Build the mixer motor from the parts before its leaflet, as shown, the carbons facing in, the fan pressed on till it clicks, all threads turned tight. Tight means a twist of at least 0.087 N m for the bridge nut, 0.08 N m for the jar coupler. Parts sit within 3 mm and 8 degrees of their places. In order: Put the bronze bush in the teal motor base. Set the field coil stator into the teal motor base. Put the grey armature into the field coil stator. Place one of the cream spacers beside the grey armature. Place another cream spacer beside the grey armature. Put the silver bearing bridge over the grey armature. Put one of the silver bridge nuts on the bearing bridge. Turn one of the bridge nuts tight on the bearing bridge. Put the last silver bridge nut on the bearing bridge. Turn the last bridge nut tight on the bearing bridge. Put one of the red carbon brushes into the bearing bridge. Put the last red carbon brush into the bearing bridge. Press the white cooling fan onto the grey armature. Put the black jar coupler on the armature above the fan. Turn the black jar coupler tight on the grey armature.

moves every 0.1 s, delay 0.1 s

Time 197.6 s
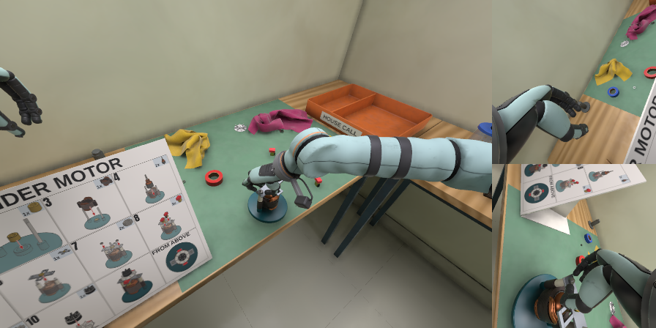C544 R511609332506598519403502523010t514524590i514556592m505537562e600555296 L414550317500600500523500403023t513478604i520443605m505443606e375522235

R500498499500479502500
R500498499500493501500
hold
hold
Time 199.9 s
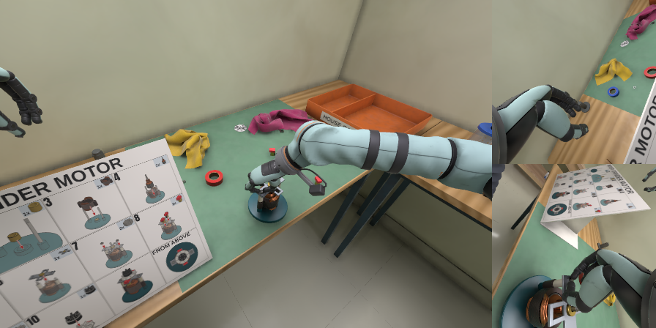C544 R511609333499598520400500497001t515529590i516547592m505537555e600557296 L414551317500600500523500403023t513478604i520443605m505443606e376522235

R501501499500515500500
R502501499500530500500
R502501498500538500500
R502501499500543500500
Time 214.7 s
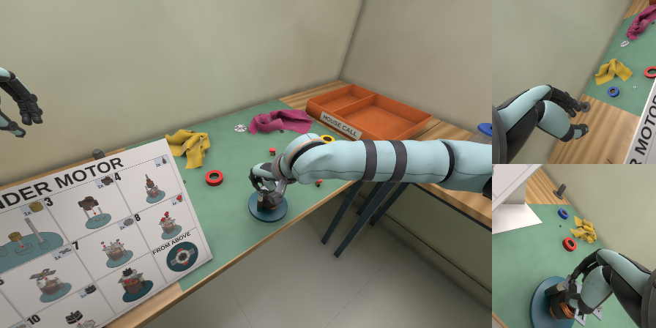C544 R511610333500600500437500578001t511528590i516547591m505537553e598555297 L414551317500600500523500403023t513478604i520443605m505443606e376522235

Rt499497500i500502500
Rt500496501i500503501
Rt500493502i499508501m500500501
Rt502493502i498510502m500499505
Rt504494502i498510502m500500505
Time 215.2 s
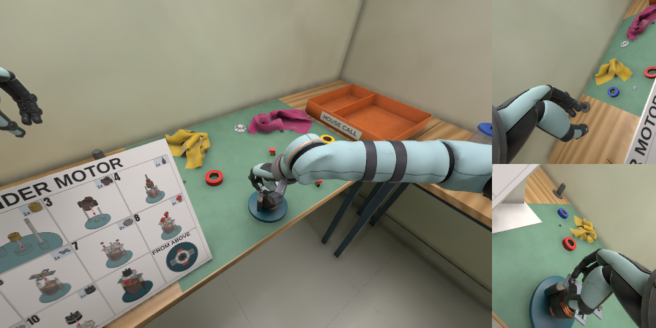C544 R511610333500600500437500578005t510526589i516549590m505537553e598555297 L414551317500600500523500403023t513478604i520443605m505443606e376522235

Rt505495501i499505501m500500505
R501500499i500499500m500500505
R501499498t504497502
R501498498
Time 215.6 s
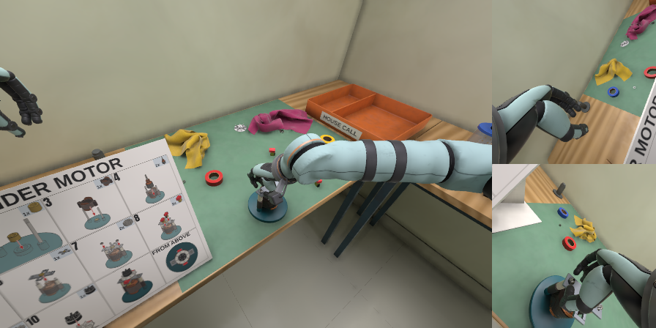C544 R511610333500600500437500578013t514521589i514557592m505537560e598555297 L414550317500600500523500403023t513478604i520443605m505443606e376522235

R501497499m500500501
R500497499t500501501
R500497499t498503500
Rt498503499
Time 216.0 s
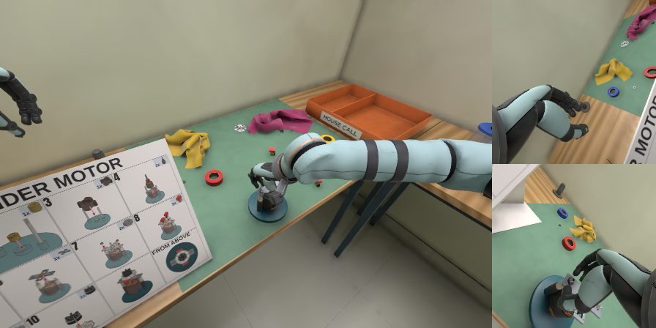C544 R512609333500600500437500578014t516520591i514556592m505536562e598555297 L414550317500600500523500403023t513478604i520443605m505443606e376522235

hold
hold
R500498499500482500500i500498499
R500498499500464500500t500503499i501496499m500500499
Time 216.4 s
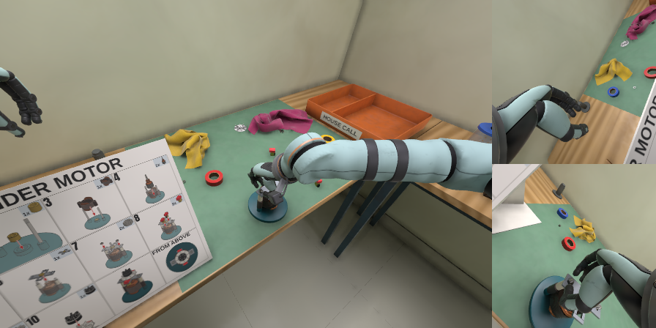C544 R511609333500600500434500575011t515523591i514556592m505536562e598555297 L414550317500600500523500403023t513478604i520443605m505443606e376522235

R501498500500459501500t500500499i500499500m500500501
R500498500500461501500t500500501i500501500
R500498500500475501500t500499501m500500501
Ri500501500
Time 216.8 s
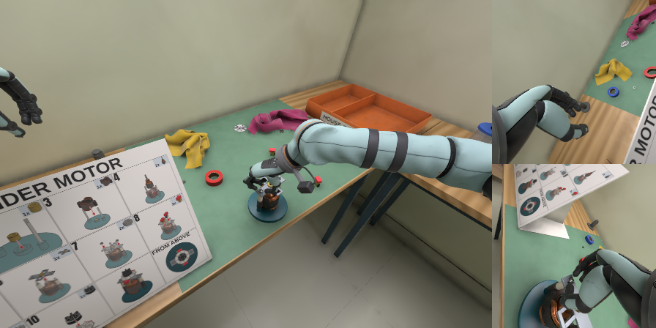C544 R511609333500600500404500527009t515524590i515554591m505536563e599556296 L414550317500600500523500403023t513478604i520443605m505443606e375522235

R500499499
hold
Rt500503500i500498501
R501499499500503500500t500503499i500498500
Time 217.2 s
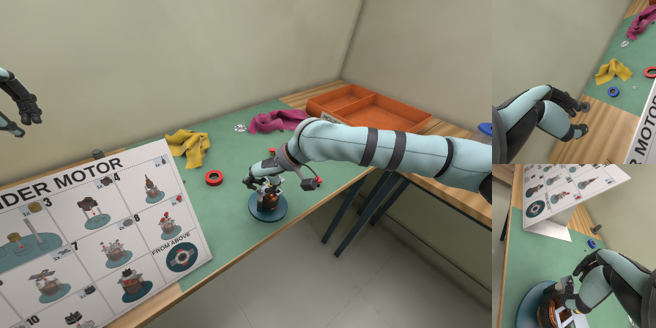C544 R511609333500600500403500524010t515523591i515555591m505536563e599557296 L414550317500600500523500403023t513478604i520443605m505443606e376522235

R501499498500506500500t501508497i501493497m500500498
R501499498500506500500t500500499i500499499m500500499
R501499498500505500500t500504498i501495498m500500499
R500499499t501508497i502492497m500500497
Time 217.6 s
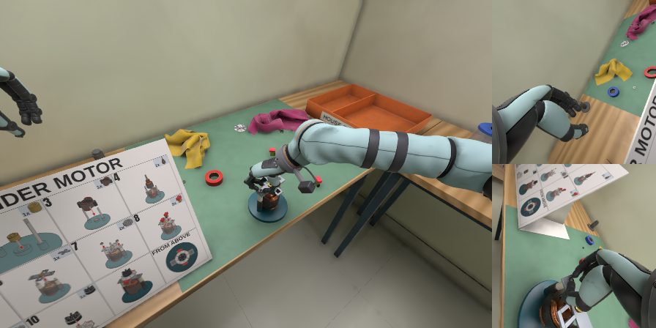C544 R511609333500600500405500531003t515528589i515551590m505536561e600556296 L414550317500600500523500403023t513478604i520443605m505443606e376522235

R500500499t501510496i502491496
R500502499t500498502i499504503m500500502
R500503499t499497502i498505503
hold
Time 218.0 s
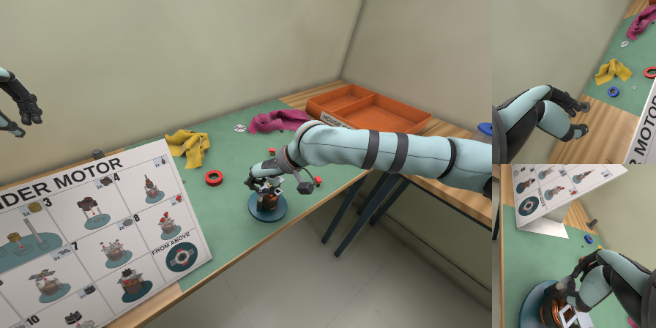C544 R511610333500600500406500533001t515529590i516549590m505536561e599556296 L414550317500600500523500403023t513478604i520443605m505443606e375522235

Rt499497502i498504502
Ri499504502
Rt500497501i499504502
Rt500502501i499499501
Rt500505500i500496501
hold
Rt500499500i500495500
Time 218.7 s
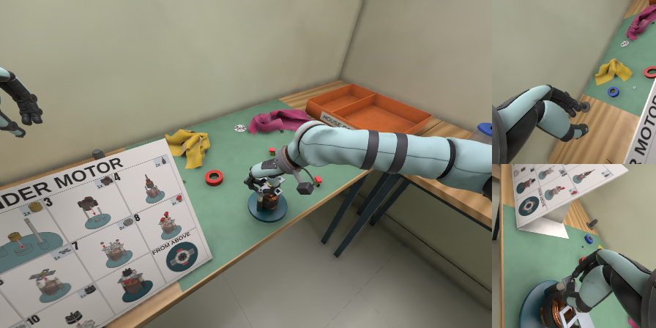C544 R511610333500600500406500533001t514529591i515549591m505536563e600557296 L414551317500600500523500403023t513478604i520443605m505443606e376522235

Rt501502498i501497498
Rt502511494i502490494m500500498
Rt503518489i504485490m500500497
Rt503520488i504483489
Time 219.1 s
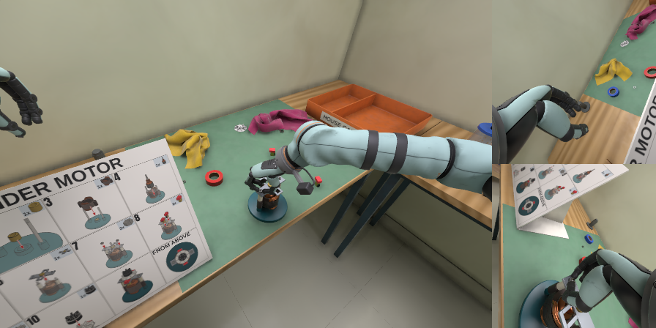C544 R511610333500600500406500533001t515529590i516548591m505536562e600557296 L414551317500600500523500403023t513478604i520443605m505443606e376522235

R501501499t503521487i504483488m500500497
Rm500500497
Ri504482488
Rm500500497
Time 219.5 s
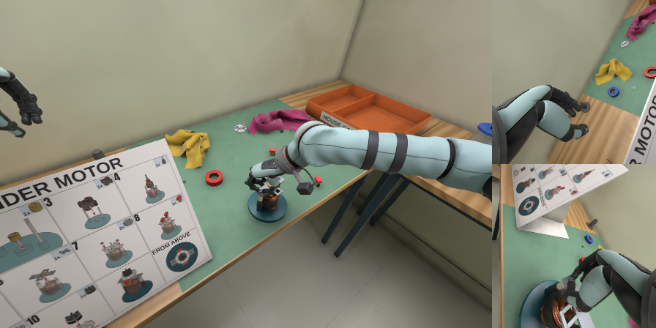C544 R511610333500600500406500533000t514529590i515548591m506536557e600557296 L414550317500600500523500403023t513478604i520443605m505443606e376522235

hold
R501502499500502500500
R501502499500512500500i504482487m500500498
R502502499500522499500
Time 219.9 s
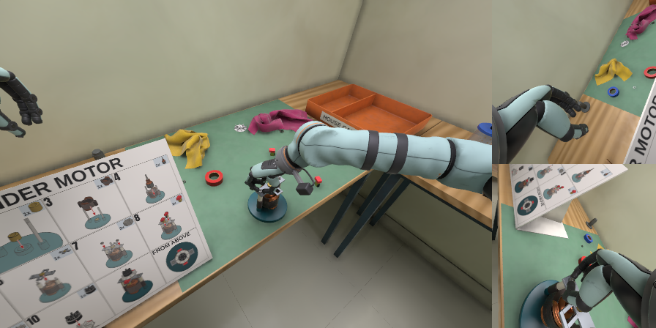C544 R511610333499600500409500540000t514529590i516548591m506537555e600556296 L414551317500600500523500403023t513478604i520443605m505443606e376522235

R502502499500529500500
R502502499500532500500m500501499
R503502499500531500500
R503502500500528500500
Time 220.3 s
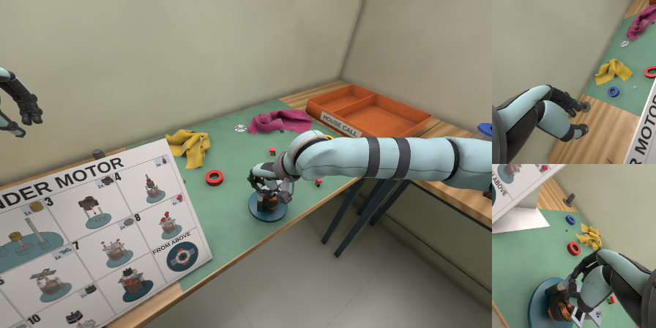C544 R511610333500600500431500572000t511530590i516548591m506537554e599554297 L414551317500600500523500403023t513478604i520443605m505443606e376522235

R502502500500517500500
hold
hold
hold
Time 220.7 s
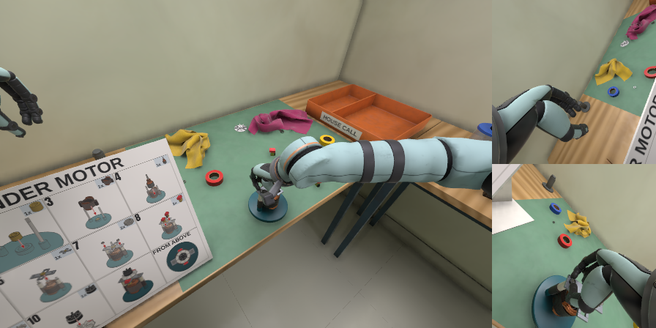C544 R511610333499600500447499585001t510530590i516548591m506537553e597554298 L414551317500600500523500403023t513478604i520443605m505443606e376522235

Rt507516490i502486491
Rt503506497i501495497
Rt500499500i500501500
Rt500498500
Ri499502500
Rt499497501i499503501
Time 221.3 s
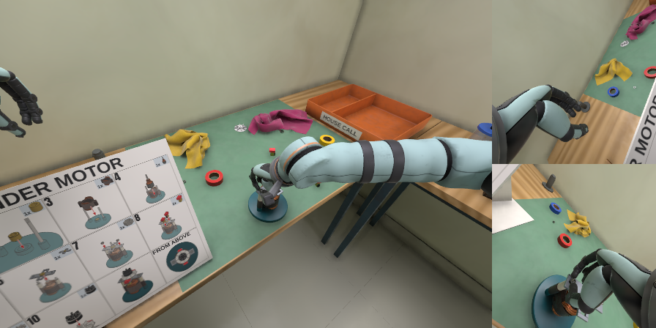C544 R511610333500600500447499585002t510529590i516548591m506537553e597554298 L414551317500600500523500403023t513478604i520443605m505443606e376522235

Rt500493501i499507501m500500501
R502500499t502492501i498509501m500499505
Rt504493501i498509501m500499506
Rt505495501i498507501m500499506
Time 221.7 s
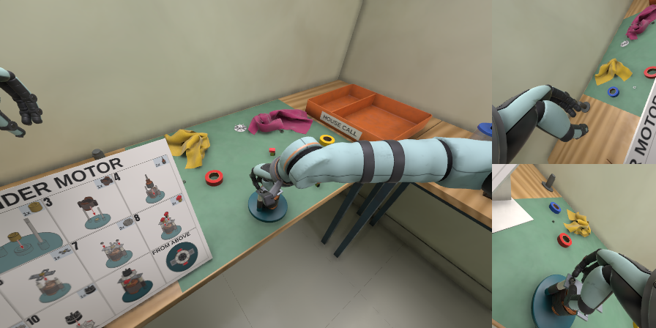C544 R512610333500600500447500585010t511523590i515555591m506537556e597554298 L414551317500600500523500403023t513478604i520443605m505443606e376522235

Rt505497501i500500501m500500504
R500499498t504498501i500498500m500500503
R500497498t501500501i500497500
R501496499t499502500
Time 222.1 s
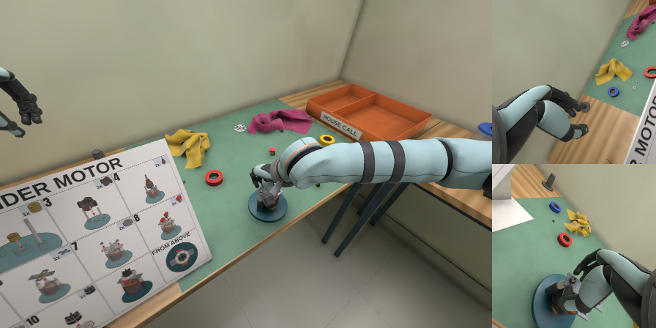C544 R512610333500600500447500585014t516520590i514557592m506536561e597554298 L414550317500600500523500403023t513478604i520443605m505443606e376522235

R501497499t498503500i500499500
hold
hold
R500497500500487500500
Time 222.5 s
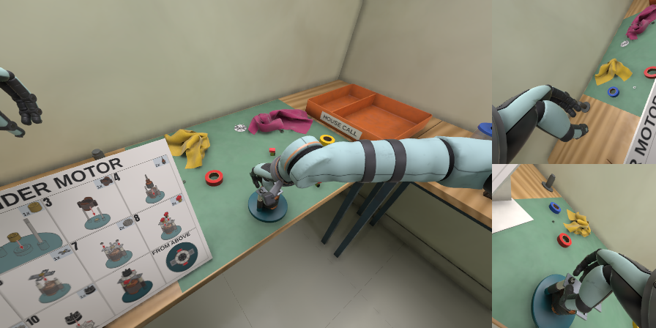C544 R512609333500600500447500585010t514523591i514556592m506536562e597553298 L414550317500600500523500403023t513478604i520443605m505443606e376522235

R500497500500474500500t500501499i500497499
R501498500500469500500t500501500i500499500
R500499500500471500500t500501499i500498499
R500499500501483501500t500500501i500501500
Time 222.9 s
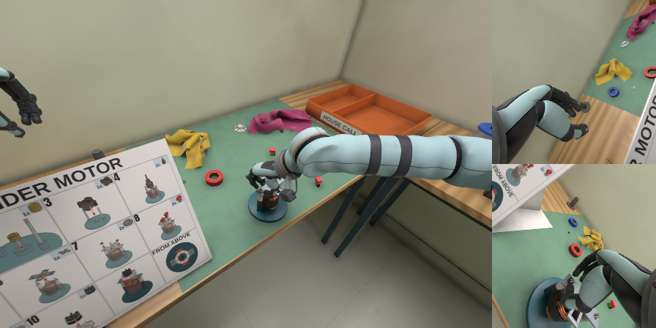C544 R511609333500600500420500560009t514524590i515554591m506536562e599553296 L414550317500600500523500403023t513478604i520443605m505443606e375522235

R500499500501494501500
hold
hold
R501499498500498500500t500503500i500498501
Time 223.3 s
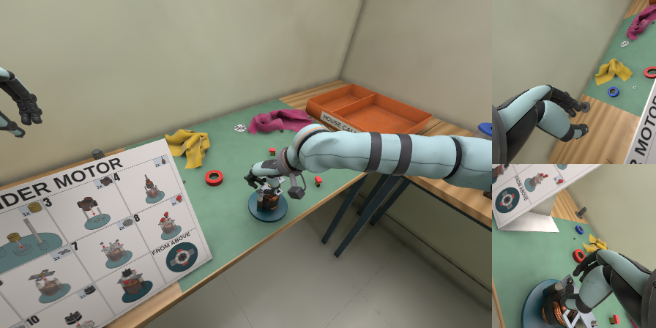C544 R511609333499600501414499551009t514524591i515555591m506536562e600554296 L414550317500600500523500403023t513478604i520443605m505443606e376522235

R501499499500496500500t500503499i500498500
R500498499500496500500t501508496i501493497m500500498
R500499499499496500500t500500499i500498499m499500500
Rt501504498i501494498m500500499
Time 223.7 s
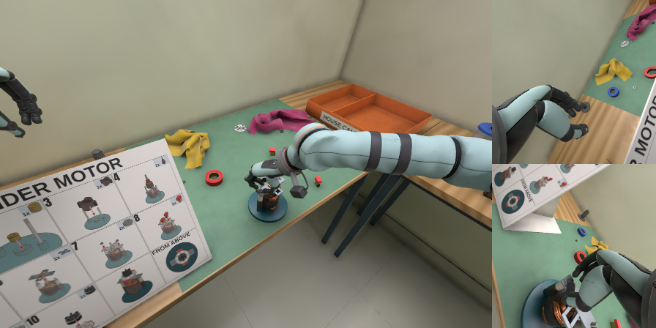C544 R511609333500600500411499547003t515528589i515551590m506536561e600554296 L414550317500600500523500403023t513478604i520443605m505443606e375522235

R500500499t501508497i501492497m500500498
R500502499t501509496m500500497
R500502499t500498502i499505502m500500502
R500503499t500497502i499505503m500500502
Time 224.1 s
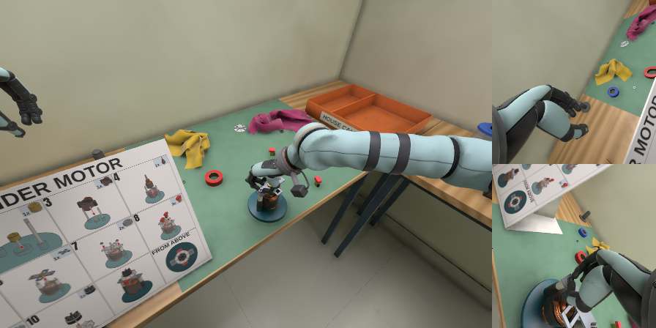C544 R511609333499600500411499545001t515529589i516548590m505536559e600555296 L414550317500600500523500403023t513478604i520443605m505443606e375522235

Ri499506503
Rt500497502m500501501
Rt500497502
Rt500499501i500499501m500500501
Rt500500501i500496501
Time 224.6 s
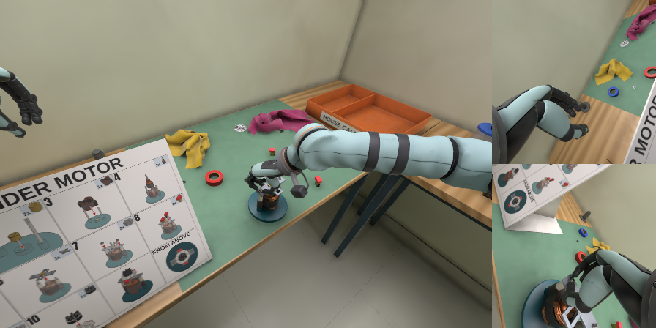C544 R511610333499600500411500545004t515527590i515552591m505537562e600555296 L414551317500600500523500403023t513478604i520443605m505443606e376522235

hold
Ri500496500
Ri500496500
Ri500500501
Rt501507497i501495497m500500499
